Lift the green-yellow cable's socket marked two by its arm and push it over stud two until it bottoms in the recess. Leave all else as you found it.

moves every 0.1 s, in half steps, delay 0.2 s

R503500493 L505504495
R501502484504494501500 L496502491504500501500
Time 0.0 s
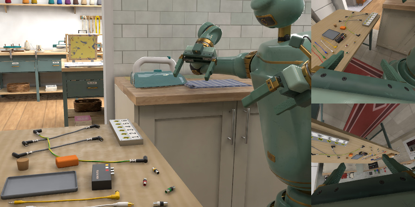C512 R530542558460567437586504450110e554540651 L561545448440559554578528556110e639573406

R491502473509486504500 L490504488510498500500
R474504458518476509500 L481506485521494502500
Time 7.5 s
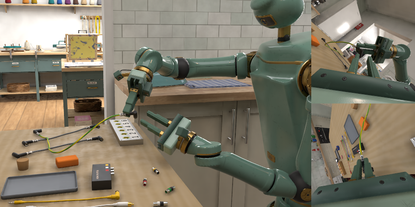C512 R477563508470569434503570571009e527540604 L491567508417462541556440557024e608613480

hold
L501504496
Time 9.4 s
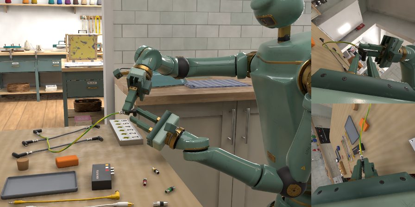C512 R477562509470568434503570571009e528539604 L482566512416463539554439558024e600611483

L502504498500500500476
hold
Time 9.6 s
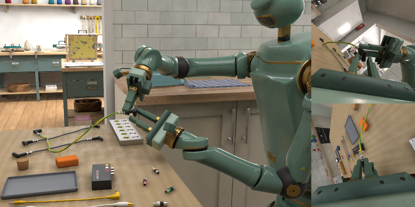C512 R477562508470568434503570571009e528539604 L482566512416463539554439558024e600611482

hold
hold
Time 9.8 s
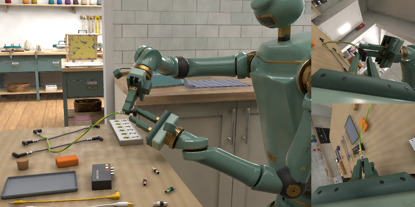C512 R476562509470568434503570571009e528539604 L482566512416463540554439558012e599611482

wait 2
R504500499500500500516
R504500497502500500500 L501502496498500498500
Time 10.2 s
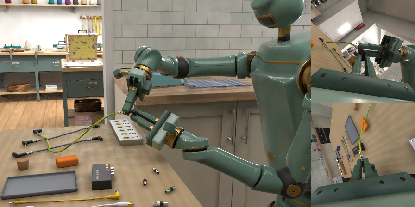C512 R476562508470568434503570571009e528539604 L483566512416463540554439558012e600611482

R504500497514498501500 L501504496487500498500
R506502497527498503500 L503504493473502499500
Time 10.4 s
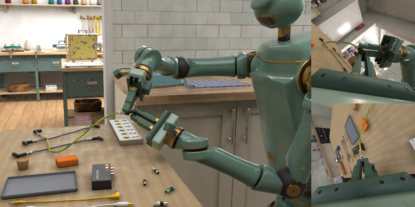C512 R476562508470568434503570571013e528539604 L482566512416463540554439558012e600611482

R503500495540496505500 L502506491461504497500
R504500497548496505500 L502508489453506497500
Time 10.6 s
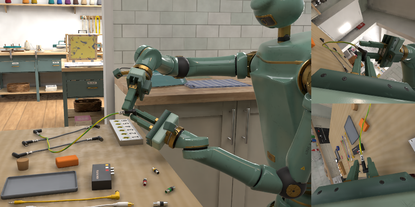C512 R476562509470571436502568573025e527538603 L482566512416466541553441561012e599611482

R504498497552496504500 L502510489451506497500
R502496500554496504500 L504508487449508497500
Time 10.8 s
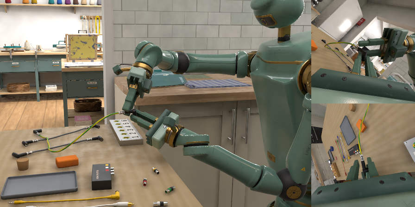C512 R477562508469578445501558582025e527532599 L483566512416472546554449567012e598611478

R502496500552496504500 L504508487449508497500
R502496500552496504500 L504506487451506497500
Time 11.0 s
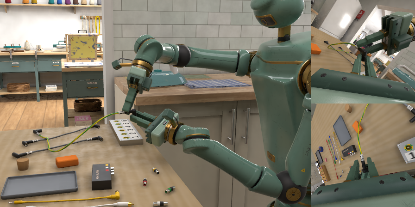C512 R477562508469588464498538593025e528521587 L483567511417484554555465576012e594610469

R502498500543496504500 L502506489459504498500
R502498500533498504500 L502504489469504500500
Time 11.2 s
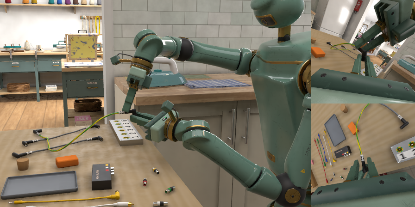C512 R477562508468592476497524597025e529518582 L483567510418493557557476579012e592609466

R502500500519500503500 L503504493484504499500
L503502495494502499500
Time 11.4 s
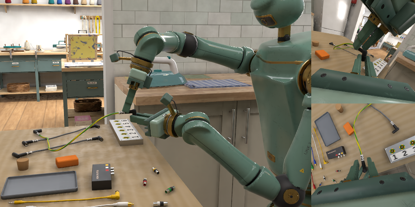C512 R477561509467594491495508600025e532514573 L483568509419503559558488581012e589607460

hold
L502502498
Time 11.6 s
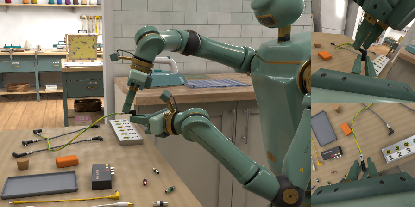C512 R477561509467594498495500600025e533513569 L483568509420507559559494580012e587606457

hold
hold
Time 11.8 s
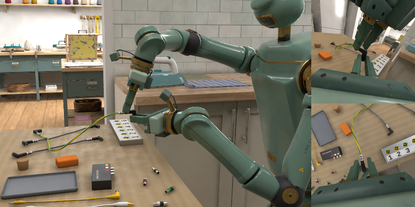C512 R477561509466594498495500600025e533513568 L483568509420508559559494580012e587606457

L502500498
R500500498
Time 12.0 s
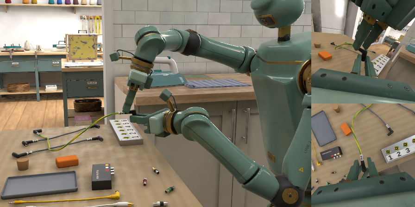C512 R477561509466594498495500600025e533513568 L483568509420508559559494580012e587606457

hold
hold
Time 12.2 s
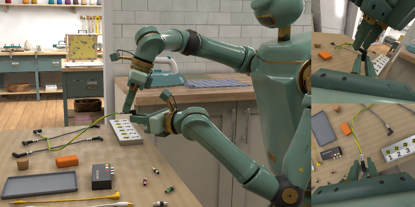C512 R477561509466594498495500600025e533513569 L483568509420507559559494580012e587606457

hold
R507506495500498500500
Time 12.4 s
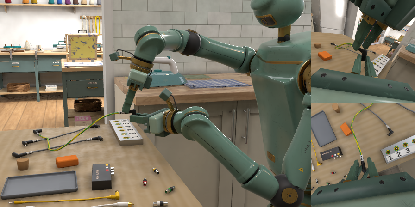C512 R477561509466594498495500600025e533513568 L483568509420508559559494580012e587606457

R509510494500498500475 L502502498
R507508495
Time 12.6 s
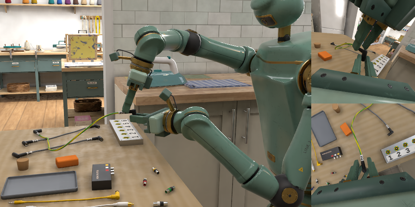C512 R477561509466594498495500600025e533513568 L483567509420507559559494580012e587606457

hold
hold
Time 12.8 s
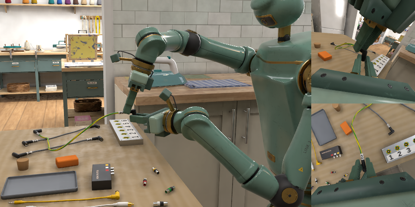C512 R477562508466594498494500600009e533513569 L483568509420508559559494580012e587606457

hold
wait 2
L502502498500500500512
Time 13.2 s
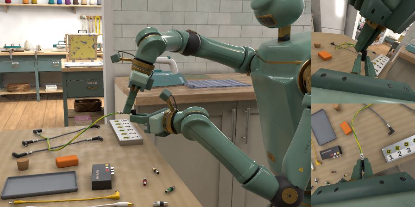C512 R478562508466594498494500600009e533513569 L483568509420508559559494580012e587606457

L504502497
R502502498 L509502492
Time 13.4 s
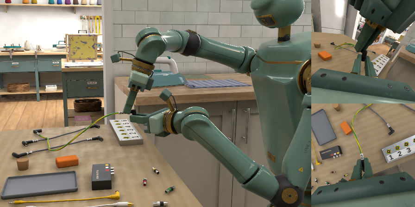C512 R478562508467594498494500600009e533513569 L483568509420508559559494580024e587606457

L515500485
R500500500 L526498477
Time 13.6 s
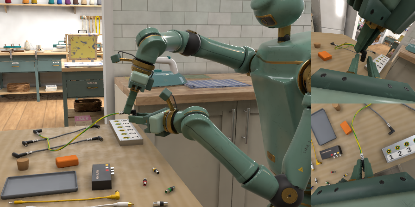C512 R478562508467594498494500600009e533513569 L483567509420508559559494580024e587606457

R498502509500500502500 L533496467
R491504536501500504500 L538494462
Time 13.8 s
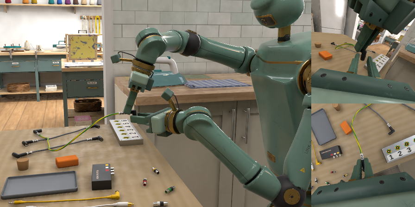C512 R478562508467594498494500600009e533513569 L485567508420508559559494580024e588606456

R482508568499500506500 L537492458
R476512590500498508500e476518623 L537490456
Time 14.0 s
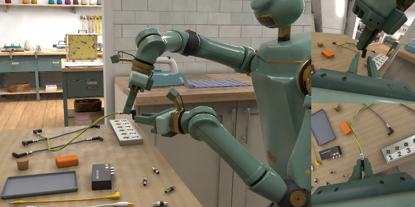C512 R477563510466594498494500600009e533513570 L488566504420508559559494580024e590607454

R474518601500498508500 L536486453
R474526599500500508500 L533484449
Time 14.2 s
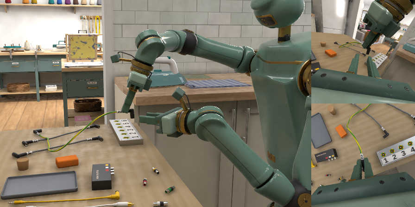C512 R475563518463593498494500600009e531513577 L492565500420508559559494580024e593607450

R475532594500500508500 L531482449
R477544586500498508500 L527482450
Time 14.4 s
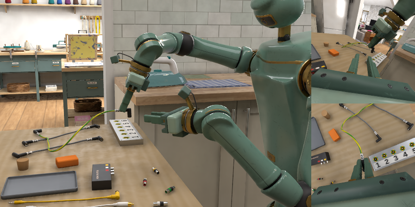C512 R472565529460592497493500600009e529514588 L496563496420508559559494580024e596606446

R481552573500498508500 L524484457e486494492
R488558553 L517490470e480496502
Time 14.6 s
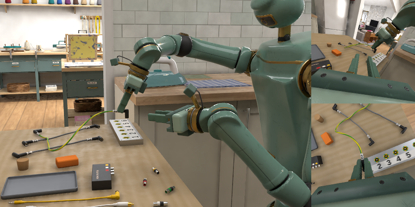C512 R469569539457590497493500600009e529516598 L499561491420508559559494580024e598606442

R492560534 L507498484
R497548517 L502502491
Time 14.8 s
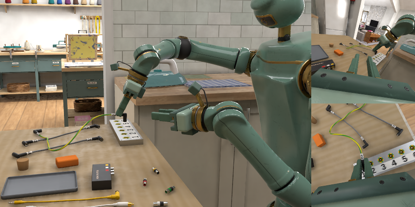C512 R467575546455589496492500600009e530519606 L501559487420508559559494580024e600605440

R501532506
R504516499
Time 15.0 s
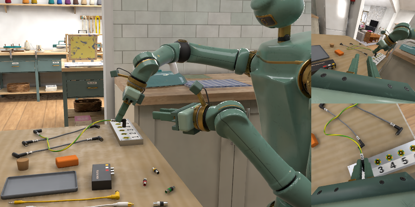C512 R466581549455589496492500600009e530522609 L501559486420508559559494580024e600605439

R504506497500500502500
hold
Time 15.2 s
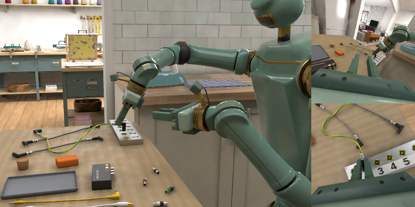C512 R466584550455589496492500600009e529524610 L501559486420508559559494580024e600605439

hold
hold
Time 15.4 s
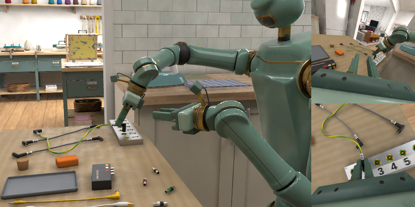C512 R466584550454589496492500600009e529525610 L501559486420508559559494580024e600605439

hold
L503504493
R503498495
hold
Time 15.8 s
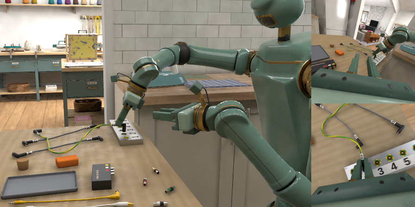C512 R466584550454589496492500600009e529525610 L501559486420508559559494580024e600605439

hold
hold
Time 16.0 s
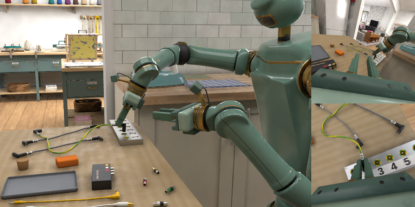C512 R466584550454589496492500600009e529525610 L501559486420508559559494580024e600605439

R504508497
R504516499
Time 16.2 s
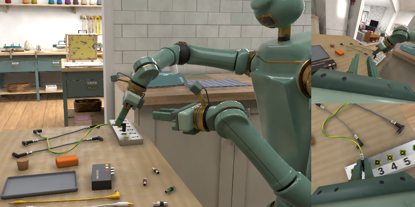C512 R466584550454589496492500600009e529525610 L501559486420508559559494580024e600605439

R504518499
R504514497500500498500
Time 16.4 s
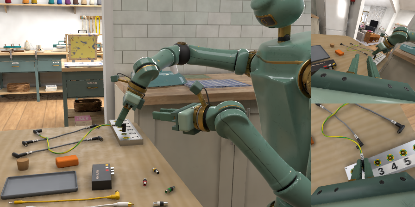C512 R466584550454589496492500600009e529525610 L501559486420508559559494580024e600605439

R504512497
R504512497
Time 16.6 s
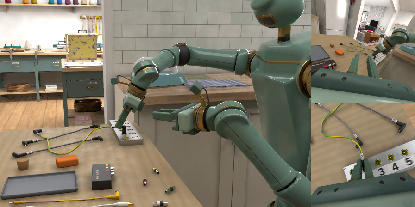C512 R466586550454589496492500600009e529526610 L501559486420508559559494580024e600605439

R504512497
R504514497
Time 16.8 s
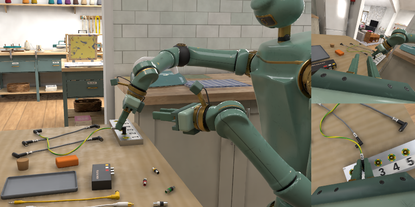C512 R466587550454589496492500600009e529526610 L501559486420508559559494580024e600605439

hold
hold
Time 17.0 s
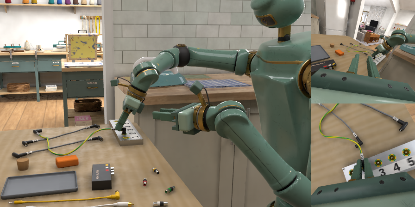C512 R466588550454589496492500600009e529527610 L501559486420508559559494580024e600605439

hold
L501504496
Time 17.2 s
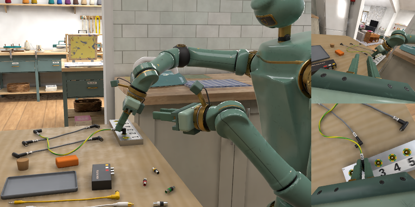C512 R466588550454589496492500600009e529527610 L501559486420508559559494580024e600605439

R506508497
R508512499
R510518498
R512524498
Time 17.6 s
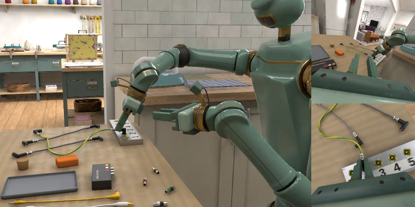C512 R466588550454589496492500600009e529527610 L501559486420508559559494580024e600605439

R514528499
R514532499
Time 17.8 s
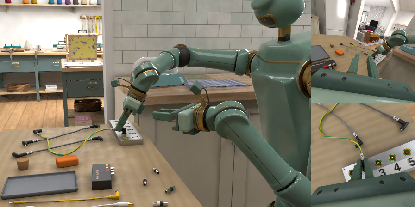C512 R466588550453588496492501600009e529527610 L501559486420508559559494580024e600605439

R516536499
R518538499
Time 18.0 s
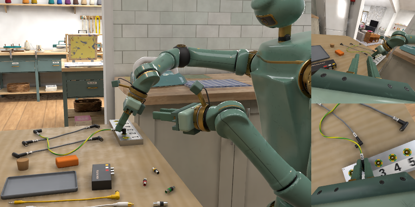C512 R466588550452588496492501600009e529528611 L501559486420508559559494580024e600605439

R518538499
R518534501
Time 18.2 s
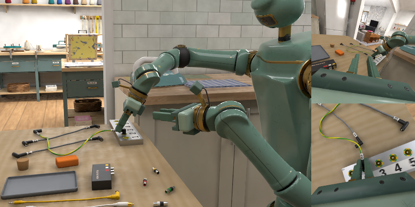C512 R466589550452588495492501600009e529528611 L501559486420508559559494580024e600605439

R518532501
R514524499
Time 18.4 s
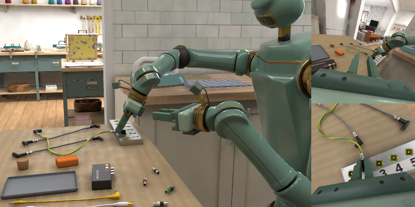C512 R465590550451587496492501600009e529529611 L501559486420508559559494580024e600605439

R510512498
R506504497
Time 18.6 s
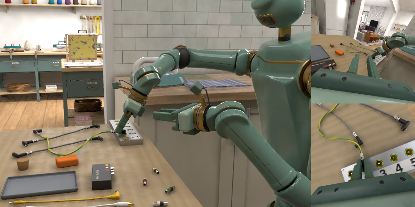C512 R465590550451587495492501600009e529529611 L501559486420508559559494580024e600605439

R504496497
R502494498
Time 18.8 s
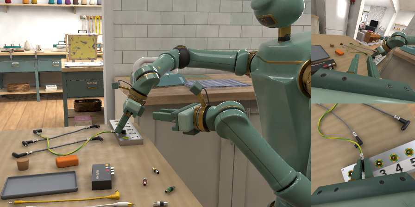C512 R465590550452588496492501600009e529528611 L501559486420508559559494580024e600605439

hold
R504492497
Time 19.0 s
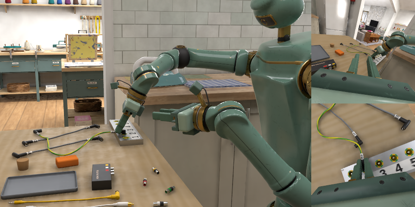C512 R465590550454589496492501600009e529528610 L501559486420508559559494580024e600605439

hold
hold
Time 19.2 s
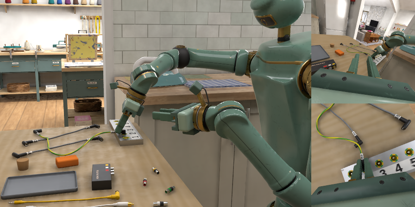C512 R465590550455589496492501600009e529528610 L501559486420508559559494580024e600605439

hold
R504496497500500500531
R504498497
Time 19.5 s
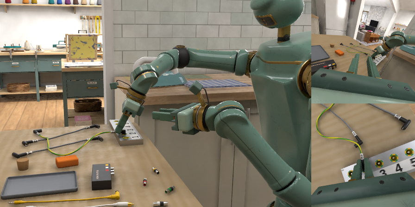C512 R465590550455589496492500600009e529528610 L501559486420508559559494580024e600605439

R508486499
R512476500
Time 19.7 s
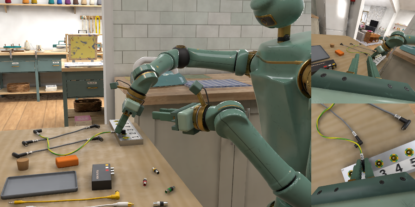C512 R465589550454589496492501600040e529528610 L501559486420508559559494580024e600605439

R516450499
R520432498
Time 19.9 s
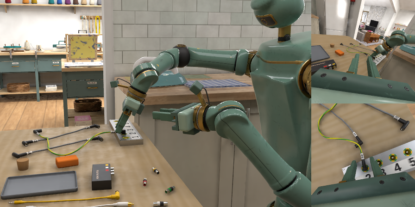C512 R466588550454589496492501600040e529527610 L501559486420508559559494580024e600605439

R522422500
R522426500
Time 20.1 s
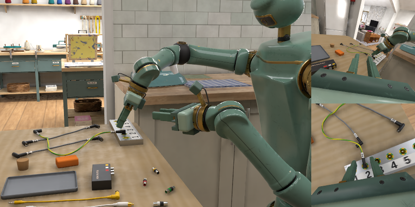C512 R467582550455589496492501600040e530524611 L501559486420508559559494580024e600605439

R518438499
R514452497
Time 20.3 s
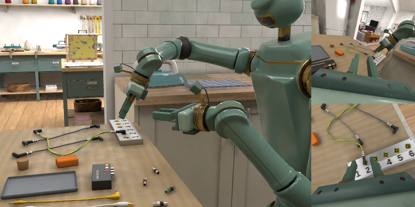C512 R469574550454589496492501600040e531519612 L501559486420508559559494580024e600605439

R507476497
R506494497
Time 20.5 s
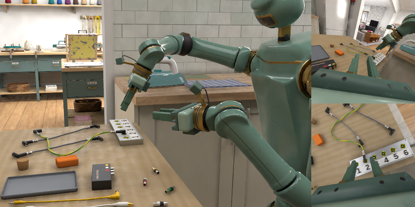C512 R471567550455589496492501600040e532515613 L501559486420508559559494580024e600605439

hold
hold
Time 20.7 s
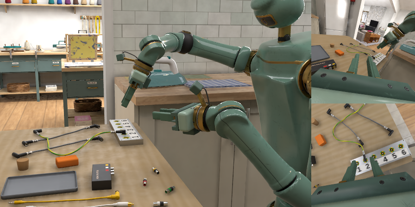C512 R472565550455589496492501600040e533514613 L501559486420508559559494580024e600605439

hold
hold
